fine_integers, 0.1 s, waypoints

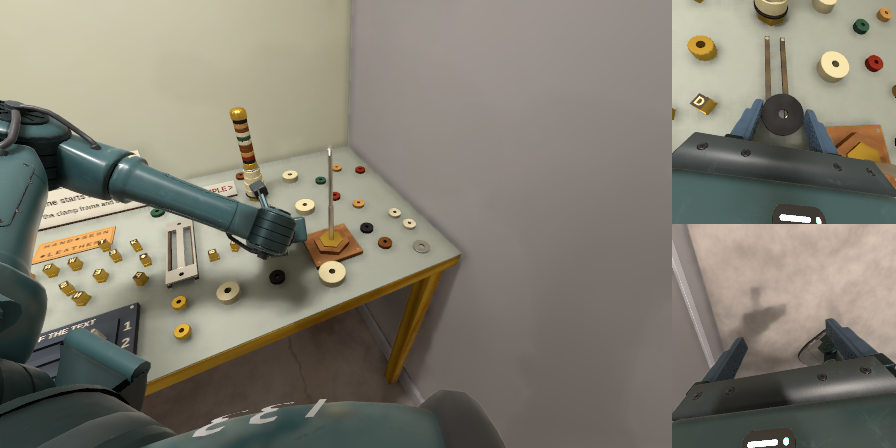R -32 -372 320, -19 -5 -98, -81 58 13, 110. L 474 312 842, 59 39 -70, 55 -83 0, 57. Base. Head 21 42. Camera 107 30 1274, 69 27 -67, 36 -93 0
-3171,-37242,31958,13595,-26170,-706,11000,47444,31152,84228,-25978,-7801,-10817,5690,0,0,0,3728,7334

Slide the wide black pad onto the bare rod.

-3178,-37233,31934,13596,-26169,-708,11000,47450,31152,84749,-26018,-7694,-10694,5057,81,-11,6,3721,7309
